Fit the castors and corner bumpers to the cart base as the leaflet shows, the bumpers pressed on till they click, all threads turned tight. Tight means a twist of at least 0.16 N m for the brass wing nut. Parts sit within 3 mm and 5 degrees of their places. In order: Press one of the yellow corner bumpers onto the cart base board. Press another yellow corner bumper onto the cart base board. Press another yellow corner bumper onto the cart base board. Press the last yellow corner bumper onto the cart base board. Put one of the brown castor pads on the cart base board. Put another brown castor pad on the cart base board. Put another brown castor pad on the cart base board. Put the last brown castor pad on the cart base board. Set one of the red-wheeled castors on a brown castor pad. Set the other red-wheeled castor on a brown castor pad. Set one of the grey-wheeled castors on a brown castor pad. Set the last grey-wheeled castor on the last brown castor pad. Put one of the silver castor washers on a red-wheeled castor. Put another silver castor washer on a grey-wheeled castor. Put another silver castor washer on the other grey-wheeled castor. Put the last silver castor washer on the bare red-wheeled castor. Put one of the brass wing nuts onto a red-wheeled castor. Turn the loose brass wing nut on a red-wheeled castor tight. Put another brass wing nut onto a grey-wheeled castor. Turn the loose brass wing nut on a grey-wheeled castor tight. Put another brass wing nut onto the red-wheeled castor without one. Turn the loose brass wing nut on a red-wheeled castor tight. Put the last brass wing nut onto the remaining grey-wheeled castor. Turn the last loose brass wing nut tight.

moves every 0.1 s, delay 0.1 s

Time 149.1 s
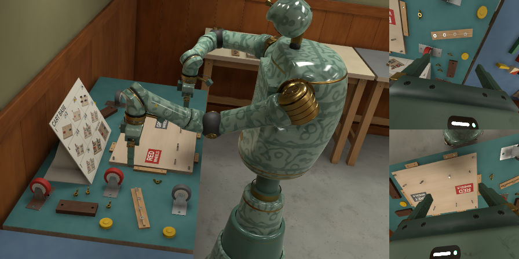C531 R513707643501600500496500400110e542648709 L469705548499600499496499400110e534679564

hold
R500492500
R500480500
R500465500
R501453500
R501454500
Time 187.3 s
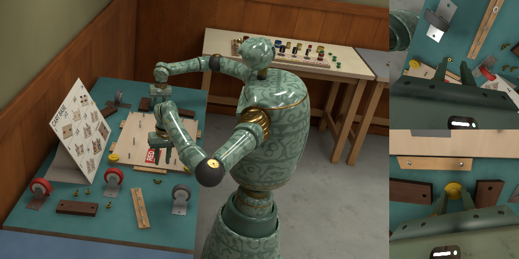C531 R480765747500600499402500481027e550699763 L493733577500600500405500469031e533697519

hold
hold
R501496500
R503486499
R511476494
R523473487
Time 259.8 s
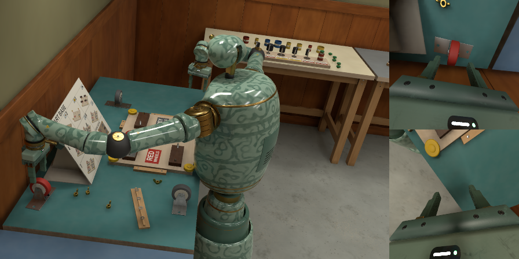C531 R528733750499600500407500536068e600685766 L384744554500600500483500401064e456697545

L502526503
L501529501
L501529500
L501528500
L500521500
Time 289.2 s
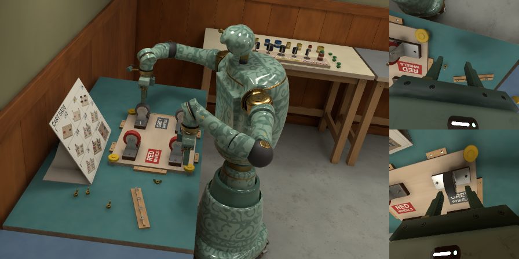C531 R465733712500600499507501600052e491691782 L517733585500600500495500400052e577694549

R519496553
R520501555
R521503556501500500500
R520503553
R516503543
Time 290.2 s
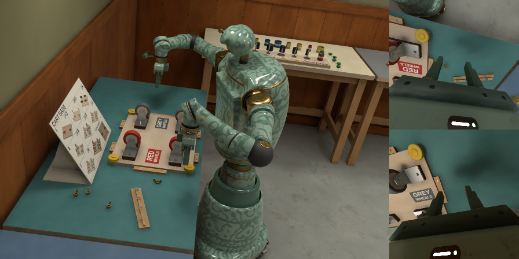C531 R478733751500600499507501600052e518690811 L517733585500600500495500400052e577694549

hold
B500501499
B499507490
B497517474
B495529456
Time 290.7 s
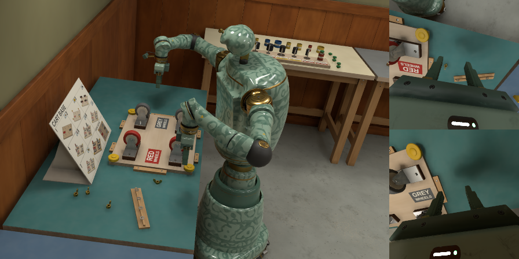C531 R481734753500600499510501599052e524690811 L514733586500600500491500400052e574694547

B494538443
B494542437
B494542438
B495537444
B496528457
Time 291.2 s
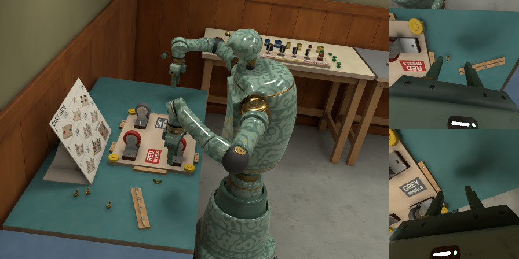C531 R502733755500600499529501596052e552690805 L502733584500600500472500404052e555694536

B497517474
hold
hold
hold
hold
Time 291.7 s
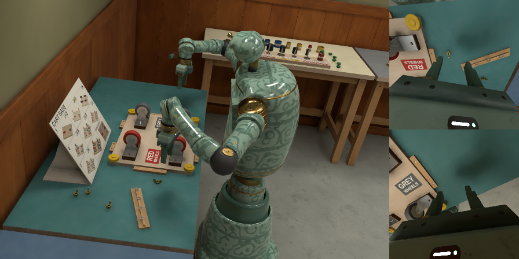C531 R508733755500600499536501593052e565690800 L497733585500600500466500406052e545694532

hold
hold
hold
L496506488500507500500
L491513474500514500492
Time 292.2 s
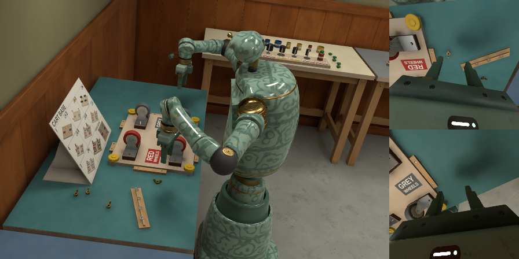C531 R508733755500600499535501593052e564690800 L497733585500600500465500406052e545694532

L486521459500522500500
L483526450500527500492
L481528446500530501500
L481529445500531501500
L481529444500531501500
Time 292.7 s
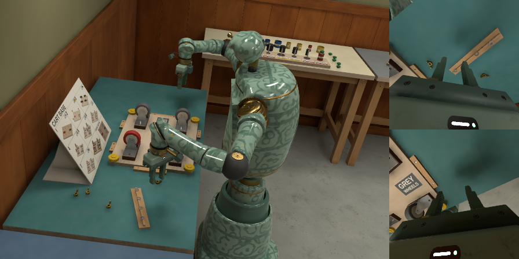C531 R508733755500600499535501593052e564690800 L489746561500600501427501431036e554696529

L481528446500530501500
L484523455499524501500
L488518466499519501500
L492510479499512501500
L495505488499507501500
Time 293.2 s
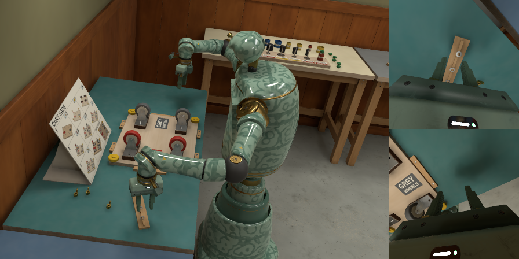C531 R508733755500600499535501593052e564690800 L482759536500600501404500471036e554699530

L498502495
hold
L501500500500500500500
hold
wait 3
L500509499
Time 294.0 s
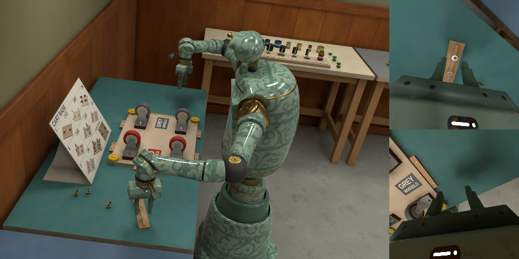C531 R508733755500600499535501593052e564690800 L481759535500600500404500473036e553700530

L500517499
L500518500
L500513500
L500507500
L500502500
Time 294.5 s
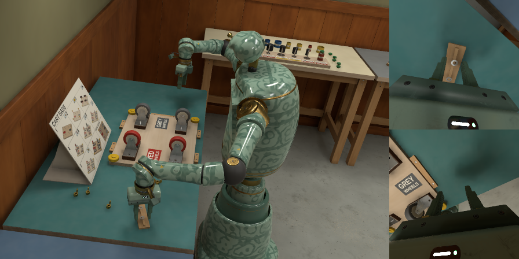C531 R508733755500600499535501593052e564690800 L481767535500600500404500473036e553702530

L500500500
L500500500500500500464
hold
hold
L501499500
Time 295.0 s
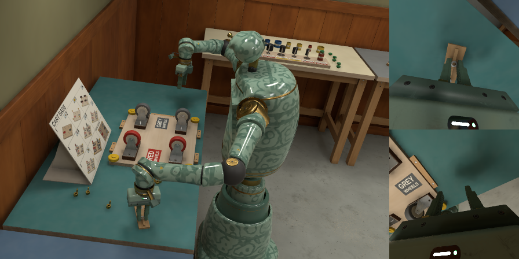C531 R508733755500600499535501593052e564690800 L481767534500600500404500473014e553702530

hold
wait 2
L500488501
L501476503500499500500
L504470514500495500500
L508471526500491500500
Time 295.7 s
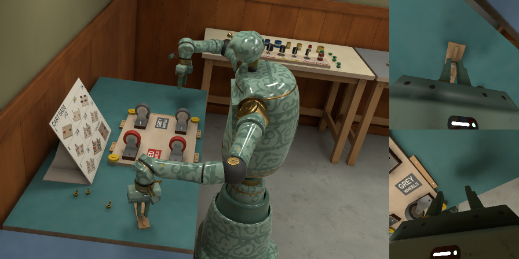C531 R508733755500600499535501593052e564690800 L481762535500600500404500473014e553701530

L512475541500487500500
L515479553500483500500
L517483557500481499500
L517485559501481499500
L516485560501481499500
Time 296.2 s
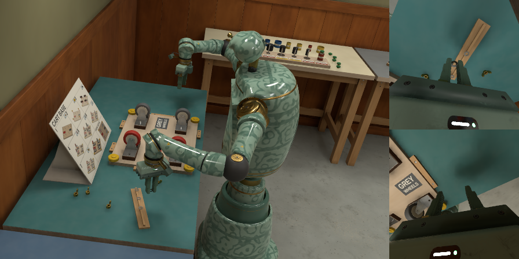C531 R508733755500600499536501593052e564690800 L488749560499600499416499446014e552698530

L517485560501481499500
L517485560501480500500
L517486560501480500500
L517485560501481499500
L517485559501481499500
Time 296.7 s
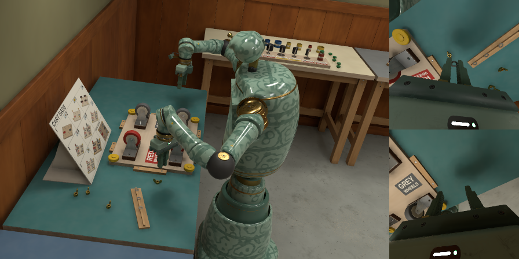C531 R508733755500600500535501593052e564690800 L494742589499600500437499422014e541700535

L517485559500481499500
L517485560500480499500
L517485559501481500500
L517486559501481500500
L518490560501481499500
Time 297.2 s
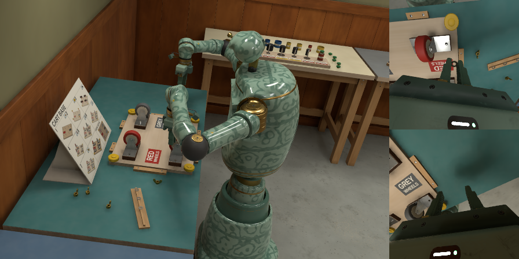C531 R508733755500600500535501593052e564690800 L502734620499600499468499405014e519693551

L517496558501481499500e470484551
L514506549501484500500e477496546
L511517537501488500500e485508535
L507531522501493500500e492523521
L504540512501496500500e497533511
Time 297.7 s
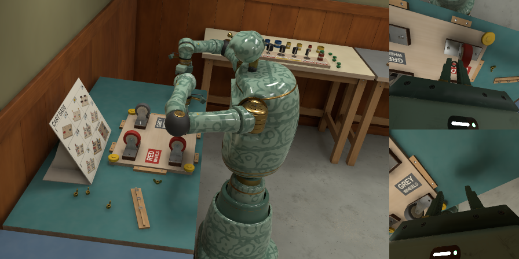C531 R508733755500600499535501593052e564690800 L508735646500600499497499400014e504688575

L502541505
L501534502
L501523501
L501514500
L500506500
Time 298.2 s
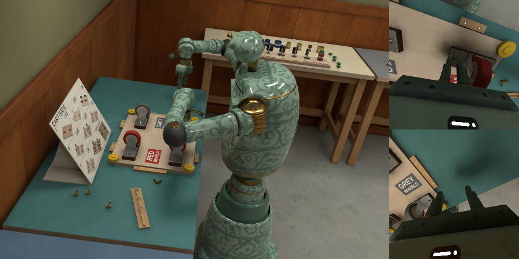C531 R508733755500600499535501593052e564690800 L509754650500600500501500400014e504703578

hold
hold
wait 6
L499500500
L498501500
L498503500
